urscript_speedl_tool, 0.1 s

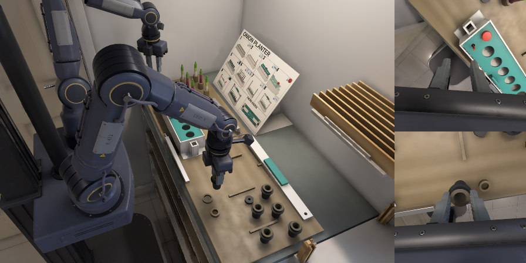R 63 730 568, 1 100 -1, 28 -1 -96, 31. L -176 640 1057, -1 100 0, 91 0 -40, 32. Base. Camera 854, 0 69 73, 100 0 0

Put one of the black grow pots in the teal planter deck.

speedl(in_tool([-0.012, -0.239, -0.039, -0.04, 0.01, -0.21]), a=5) # right
rq_move(255) # right
speedl(in_tool([0.000, 0.000, 0.000, 0.00, 0.00, 0.00]), a=5) # left
rq_move(182) # left
set_base([0.000, 0.000, 0.00])
